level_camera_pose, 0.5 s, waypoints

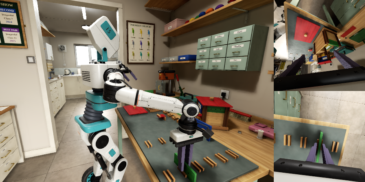R 199 417 446, 0 100 0, -94 0 -33, 22. L -52 145 1364, 59 68 -43, 59 0 81, 128. Base. Camera 1240, 0 20 98, 100 0 0
R550604362500600500406500467022 L487536591559568457559500581128 B500500500

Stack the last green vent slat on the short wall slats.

R550604362500600500406500466000 L487536591558569456560500580128
